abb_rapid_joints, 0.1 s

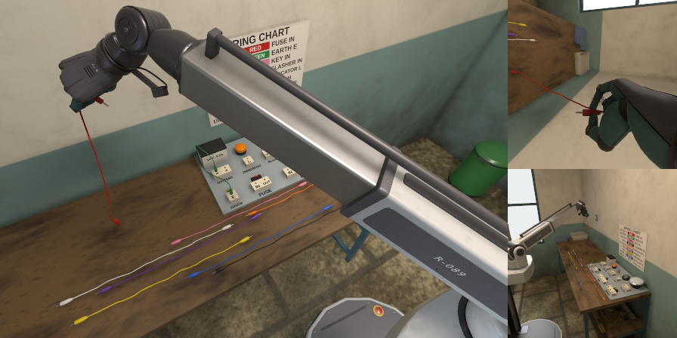R joints -37 110 309 26 -57 -92, 741 598 532, 72 23 -65, -31 95 -1, 0, tips 14 38 104, 23 56 103, 7 32 70, -8 29 64, -17 31 56. Torso joints 701. Base. Camera 158 450 841, 61 -23 -76, -39 -92 -3
MoveAbsJ [-37.1,110.4,309.2,25.9,-57.4,-91.8], vmax, fine, tool0;
g_MoveTo 0.0;
Set_thumb [14.2,38.1,103.7];
Set_index [23.3,56.4,103.2];
Set_middle [6.6,31.9,69.8];
Set_ring [-7.8,28.6,64.2];
Set_little [-17.0,31.0,56.3];
Set_torso [700.8];
Set_base [0.0,0.0,0.0];

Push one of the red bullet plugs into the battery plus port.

MoveAbsJ [-39.1,109.8,311.1,24.0,-55.0,-89.7], vmax, fine, tool0;
Set_thumb [16.9,46.9,98.0];
Set_index [21.3,47.7,97.9];
Set_middle [6.5,32.1,70.5];
Set_ring [-7.9,28.6,63.3];
Set_little [-16.5,31.0,56.8];
Set_base [0.0,-0.2,0.0];
